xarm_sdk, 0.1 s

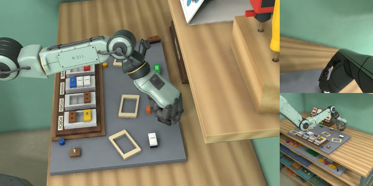R 735 -258 93, 0 -1 -100, 65 -76 0, 22, tips 20 28 149, 20 85 150, 8 53 80, -13 49 71. Camera 460 -1171 1071, 16 72 -68, 96 -26 -5
arm.set_servo_cartesian([735.4, -258.0, 93.2, 179.7, 0.1, 40.6])
arm.set_gripper_position(163)
arm.move_thumb(19.8, 27.7, 148.6)
arm.move_index(19.8, 85.1, 150.2)
arm.move_middle(8.2, 52.6, 79.6)
arm.move_ring(-13.3, 48.7, 71.4)

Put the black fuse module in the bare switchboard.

arm.set_servo_cartesian([715.3, -226.7, 107.1, 180.1, -0.2, 51.6])
arm.set_gripper_position(54)
arm.move_thumb(20.6, 39.9, 146.4)
arm.move_index(21.4, 72.4, 147.8)
arm.move_middle(8.2, 53.6, 76.6)
arm.move_ring(-13.3, 49.7, 68.4)
